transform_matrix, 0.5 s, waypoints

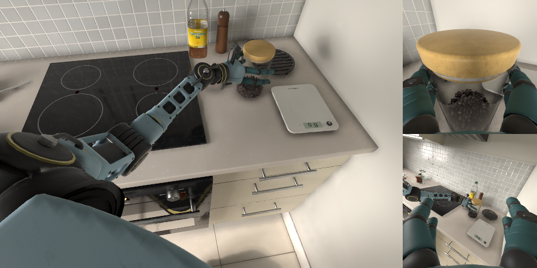R 474 -182 1304, 29 95 -7, 94 -27 23, 112, tips 19 -66 131, 19 66 131, -19 66 131, -19 -66 131. L 727 264 1012, 90 -39 -19, -40 -92 0, 112, tips 19 66 131, 19 -66 131, -19 -66 131, -19 66 131. Camera 114 43 1470, 48 35 -80, 59 -81 0
right matrix: -0.205 0.935 0.289 0.474 0.135 -0.265 0.955 -0.182 0.970 0.234 -0.072 1.304; gripper: 0.112; thumb: 0.019 -0.066 0.131; index: 0.019 0.066 0.131; middle: -0.019 0.066 0.131; ring: -0.019 -0.066 0.131
left matrix: 0.172 -0.398 0.901 0.727 -0.073 -0.917 -0.391 0.264 0.982 0.001 -0.187 1.012; gripper: 0.112; thumb: 0.019 0.066 0.131; index: 0.019 -0.066 0.131; middle: -0.019 -0.066 0.131; ring: -0.019 0.066 0.131

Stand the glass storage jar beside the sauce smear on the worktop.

right matrix: -0.206 0.935 0.289 0.474 0.134 -0.265 0.955 -0.182 0.969 0.236 -0.071 1.304
left matrix: 0.108 -0.388 0.915 0.728 -0.050 -0.921 -0.385 0.264 0.993 -0.004 -0.119 0.999; gripper: 0.107; thumb: 0.019 0.059 0.131; index: 0.019 -0.059 0.131; middle: -0.019 -0.059 0.131; ring: -0.019 0.058 0.131
